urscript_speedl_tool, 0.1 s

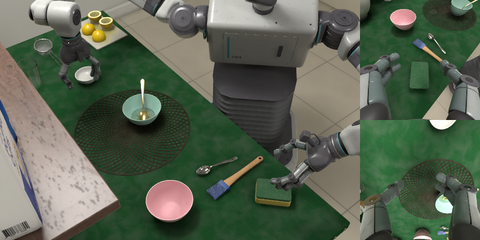R -346 865 1027, 0 100 0, 81 0 59, 66, tips 0 -42 146, 12 41 147, -12 41 147. L 222 871 664, -75 65 13, 17 0 98, 83, tips 0 51 146, 12 -49 147, -12 -49 146. Camera 1006, -3 72 69, 100 4 0

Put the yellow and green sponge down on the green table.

halt
